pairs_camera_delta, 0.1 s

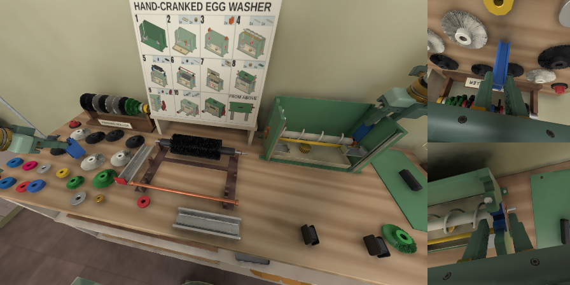R 537 -65 471, 5 48 87, 98 13 -13, 31. L -547 7 507, 21 11 97, -95 -23 23, 18. Base. Head 11 45. Camera 455, 0 -71 -71

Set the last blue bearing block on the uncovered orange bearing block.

R: position x=+0 y=-20 z=-23 rotation rx=-0.3 ry=+0.0 rz=+0.0 | L: position x=+19 y=-17 z=-16 rotation rx=+0.1 ry=+0.0 rz=+0.0 grip=-18 | base forward=+0 left=+0 turn_left=+0.0
